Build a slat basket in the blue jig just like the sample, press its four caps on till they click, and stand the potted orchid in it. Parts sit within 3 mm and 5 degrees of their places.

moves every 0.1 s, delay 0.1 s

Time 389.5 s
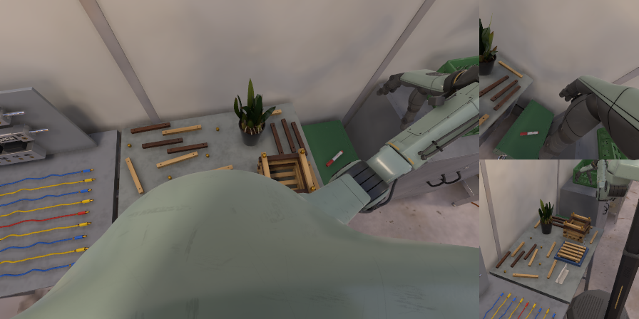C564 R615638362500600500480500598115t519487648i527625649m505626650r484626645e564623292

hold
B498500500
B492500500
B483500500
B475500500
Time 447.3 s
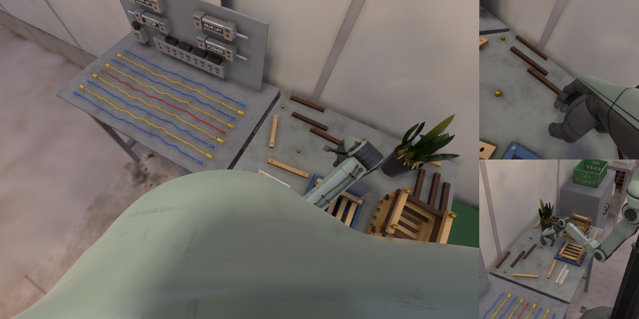C564 R596702352497600497550504587037t520529648i531586650m508584650r486548580e521659268

R496501554i500498500
R490501553
R485501552502501498500
R480501550
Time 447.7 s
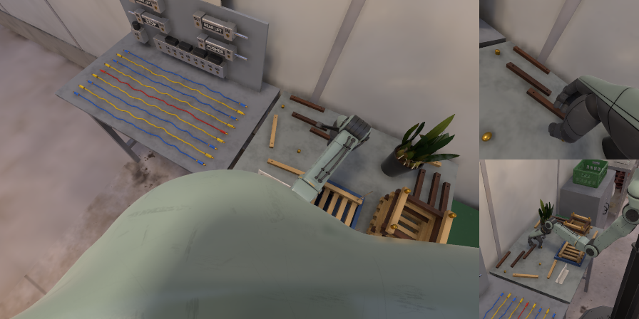C564 R593702372498600498550503587035t520529648i531584650m508584650r486548580e527653281

R476501549
R474501548
R474502547
R476502542502499499500
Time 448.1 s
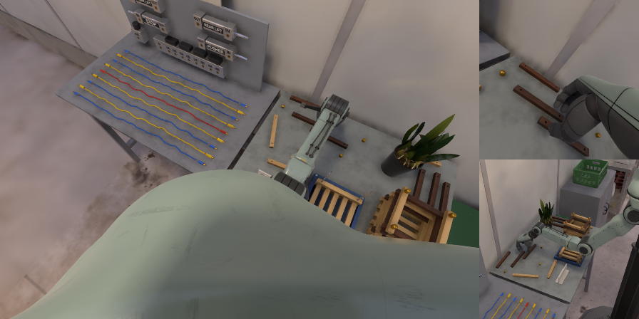C564 R584702394499600499551502586035t520529648i531584650m508584650r486548580e527647294

R479503535
R487508521
R495511509
R499509501
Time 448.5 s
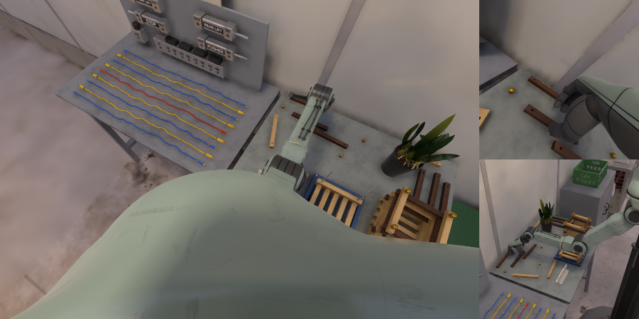C564 R575704409500600500550500587035t520529648i531584650m508584650r486548580e525641304

hold
hold
hold
hold
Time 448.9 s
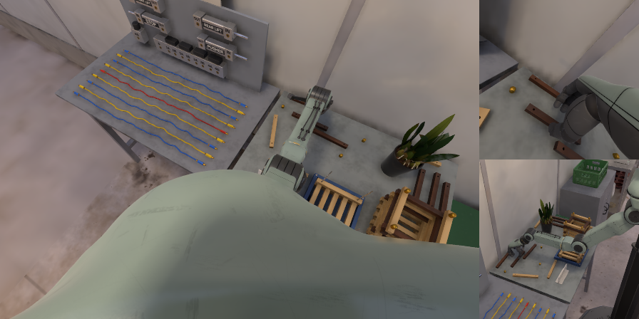C564 R575707410500600500550500587035t520529648i531584650m508584650r486548580e525641305

R500510501
R501520501
R500523500
R500519500
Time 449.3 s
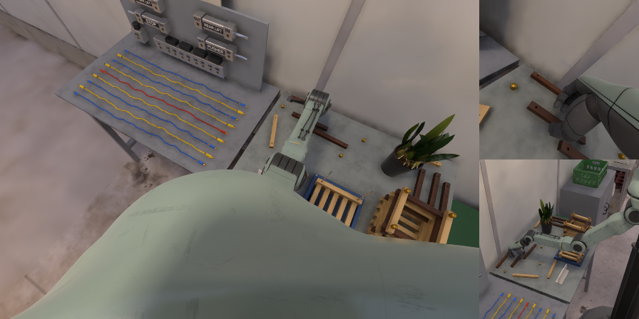C564 R575711410500600500550500587035t520529648i531584650m508584650r486548580e525640306

R500511499
R500503500
hold
hold
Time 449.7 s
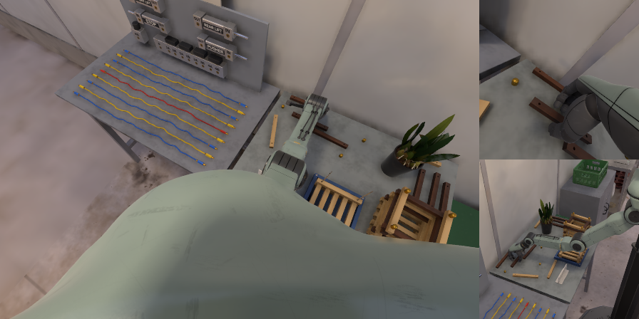C564 R575716410500600500550500587035t520529648i531584650m508584650r486548580e526639307

Rt500507501i497496501m498496501
Rt500510500i498492498m498492497
Rt501514498i499492498m498492497
Rt502516497i500492498m499492497
Rt502515497i500492498m500492497
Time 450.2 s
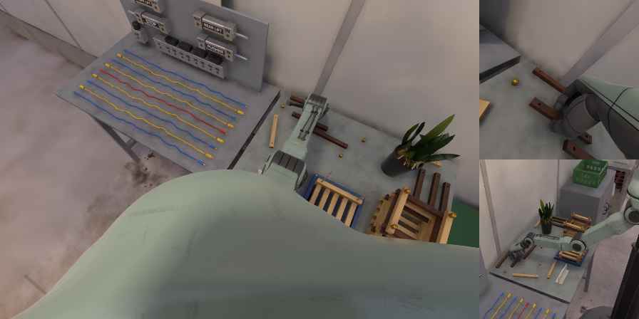C564 R575716410500600500550500587019t520538648i529577649m506577648r486548580e526639307

Rt502515496i499492497m500492496
Rt501516495i499492497
Rt501517494m500493497
Rm500494498
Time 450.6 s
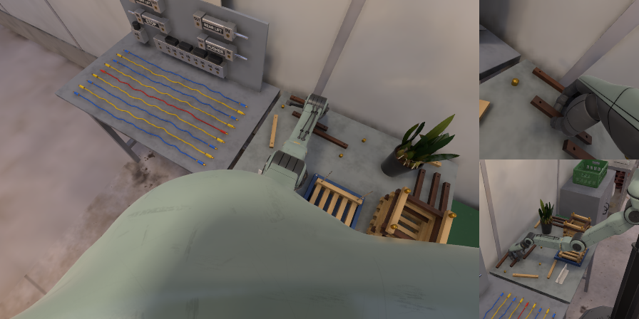C564 R575716410500600500550500587013t521542648i529575648m505574646r486548580e526639307

hold
hold
R500486500
R500470500
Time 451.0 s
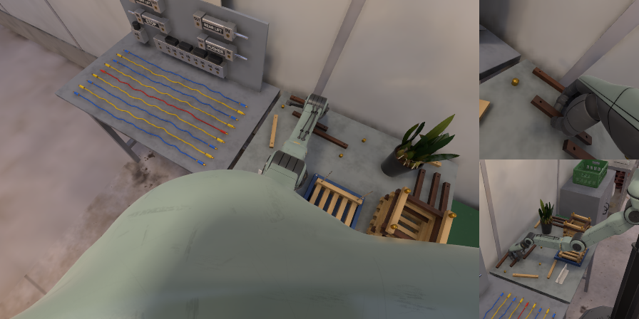C564 R575716410500600500550500587013t521543648i528575648m505574647r486548580e526639307

R500457500
R500450499
R501447495500502500500
R502451489499504500500
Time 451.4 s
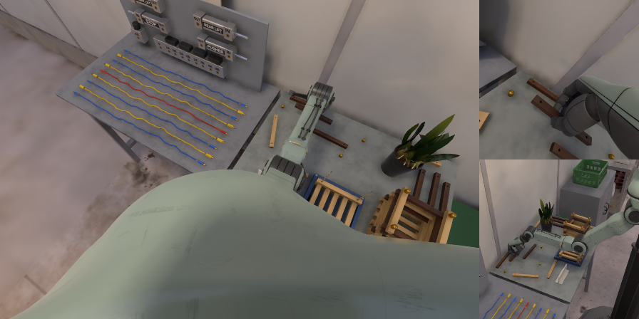C564 R575699410500600501550499587013t521543648i528575648m505574647r486548580e525642304

R505458477499509501500
R508466465499514501500
R510479455499517501500
R511489451499519501500
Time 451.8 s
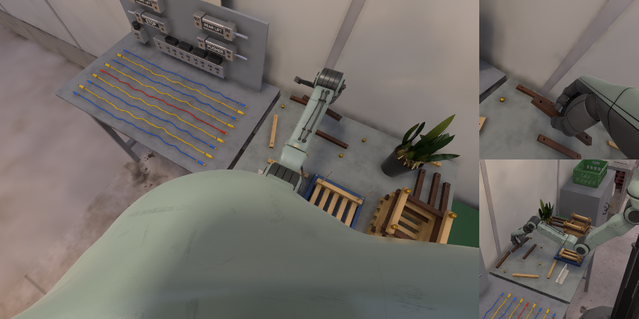C564 R577682402500600501558499581013t521543648i528576648m505574647r486548580e523646299

R511495449499520502500
R511497448499520501500
R511498448499519501500
R512497448499519501500
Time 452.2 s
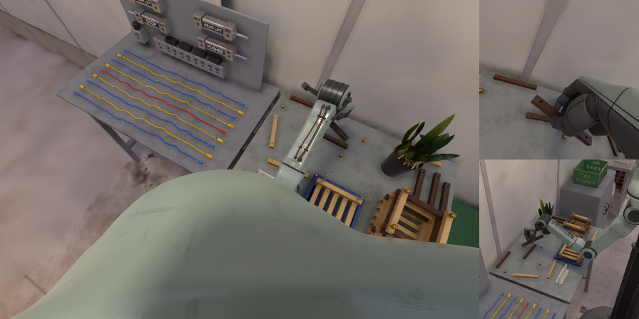C564 R582677378499600502581500558013t521543648i528576648m505574647r486548580e520653287

R512497448498520501500
R511497448498520501500
R511497449499520501500
R512497449499520501500
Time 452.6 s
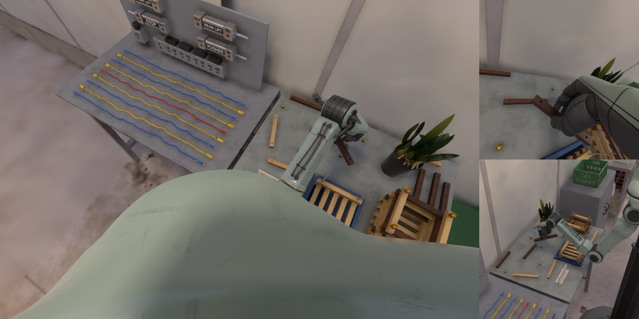C564 R587676358498600502593501536013t521543648i528576648m505574647r486548580e517658278

R512497448499520501500
R511497448499520501500
R511497448498520501500
R511497448498520501500
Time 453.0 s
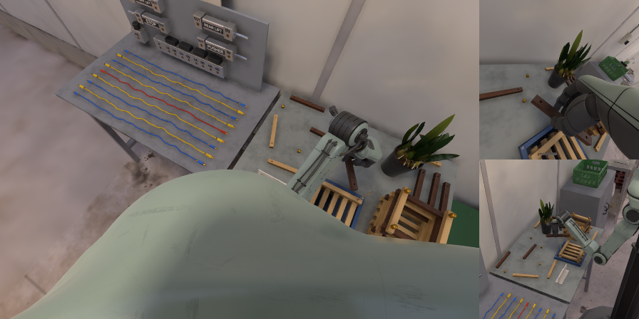C564 R592675333497600503600503503013t521543648i528576648m505574647r486548580e516660270

R511497449499520501500
R512497449499520501500
R511497453499518501500
R508497461499515500500
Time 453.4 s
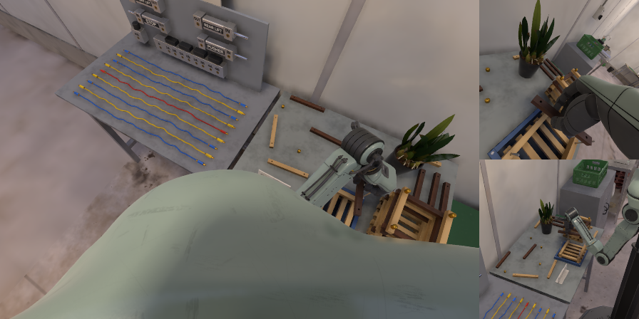C564 R597673313496600504597505477013t521543648i528576648m505574647r486548580e516662264

R506498471499511500500
R504499481499507500500
R502500491499504500500
hold
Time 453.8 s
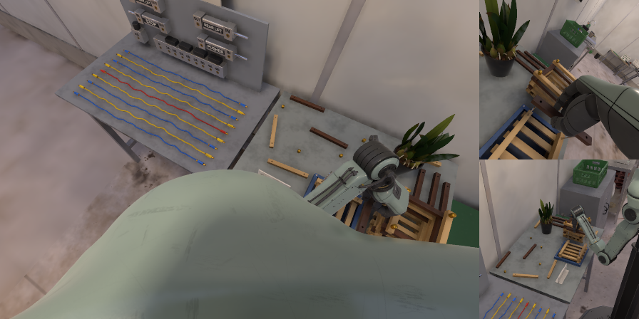C564 R600672297496600505590505457013t521543648i528576648m505574647r486548580e516662261

hold
R500499500499500500500
hold
R500500500
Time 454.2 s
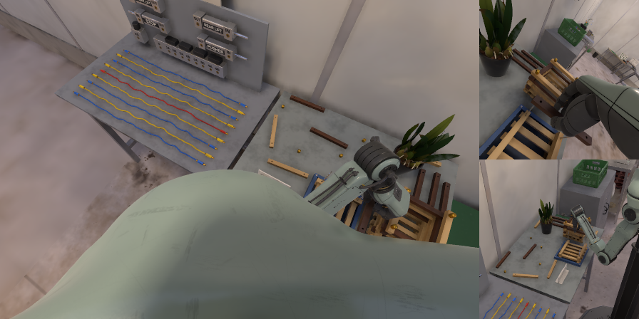C564 R600673297496600504590505456013t521543648i528576648m505574647r486548580e516662262

hold
hold
hold
R502505502
R504510503499499499500
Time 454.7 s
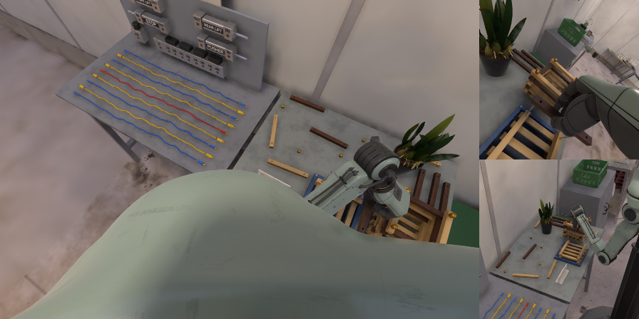C564 R601673297496600504590505456013t521543648i528576648m505574647r486548580e516662262

R503510502
R501508501499500499500
R500507500
R500507500
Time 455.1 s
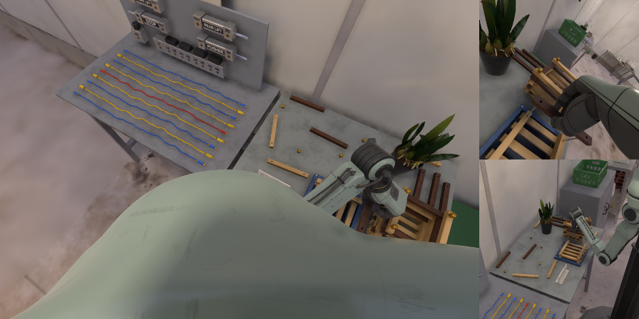C564 R602677298497600502590503456012t521543648i528576648m505574647r486548580e515662261

hold
hold
hold
R500512500
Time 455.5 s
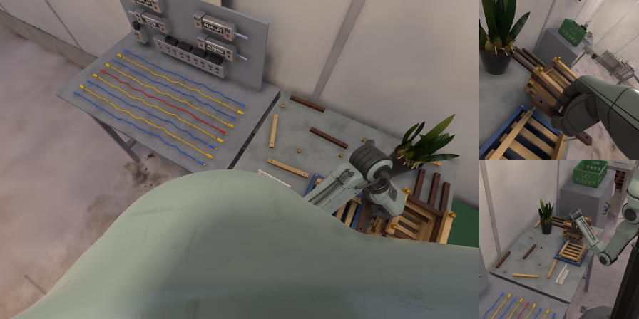C564 R602678298498600502590503456013t521543648i528576648m505574647r486548580e514662261

R500525500
R500533500
R499536500
R499535500
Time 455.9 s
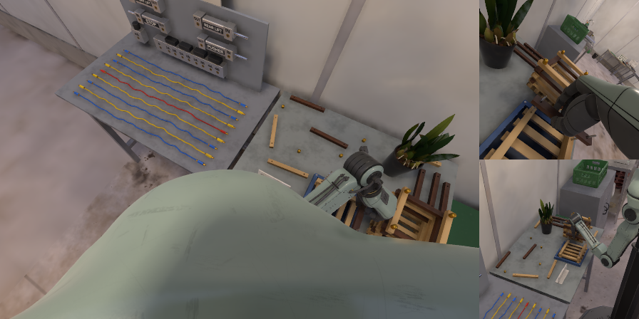C564 R602688298497600502590503456012t521543648i528576648m505574647r486548580e511663258

R499532500
R500523500
R500514500
R499507500
